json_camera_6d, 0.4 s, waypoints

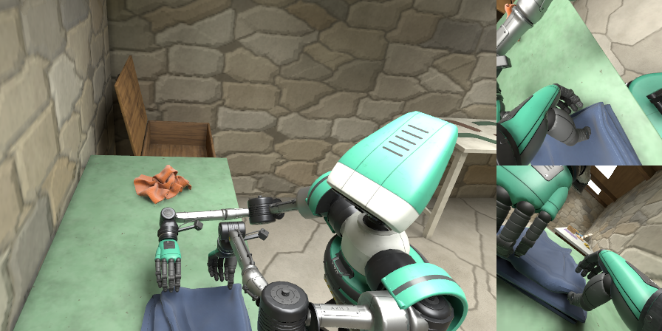R -223 362 1118, 3 100 -8, 24 -9 -97, 41, tips 15 19 124, 21 75 125, 4 75 125, -13 76 122, -27 78 110. L -65 359 1153, -1 99 14, 31 13 -94, 42, tips 15 -18 124, 21 -75 126, 4 -75 125, -13 -76 122, -28 -78 109. Base. Camera 1750, 11 -88 -47
{"right": {"position": [-0.223, 0.362, 1.118], "rotation": [0.969, -0.012, 0.246, 0.244, -0.090, -0.966], "gripper": 0.041, "thumb": [0.015, 0.019, 0.124], "index": [0.021, 0.075, 0.125], "middle": [0.004, 0.075, 0.125], "ring": [-0.013, 0.076, 0.122], "little": [-0.027, 0.078, 0.110]}, "left": {"position": [-0.065, 0.359, 1.153], "rotation": [0.951, -0.037, 0.307, 0.309, 0.132, -0.942], "gripper": 0.042, "thumb": [0.015, -0.018, 0.124], "index": [0.021, -0.075, 0.126], "middle": [0.004, -0.075, 0.125], "ring": [-0.013, -0.076, 0.122], "little": [-0.028, -0.078, 0.109]}, "base": [0.000, 0.000, 0.000]}

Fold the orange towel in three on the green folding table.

{"right": {"position": [-0.223, 0.348, 1.117], "rotation": [0.969, -0.012, 0.246, 0.244, -0.090, -0.966], "gripper": 0.049, "thumb": [0.015, 0.012, 0.124], "index": [0.021, 0.081, 0.125], "middle": [0.004, 0.081, 0.125], "ring": [-0.013, 0.082, 0.122], "little": [-0.027, 0.082, 0.110]}, "left": {"position": [-0.063, 0.347, 1.146], "rotation": [0.951, -0.037, 0.306, 0.308, 0.131, -0.942], "gripper": 0.050, "thumb": [0.015, -0.012, 0.124], "index": [0.021, -0.081, 0.125], "middle": [0.004, -0.082, 0.125], "ring": [-0.013, -0.082, 0.122], "little": [-0.028, -0.084, 0.109]}, "base": [0.000, 0.000, 0.000]}
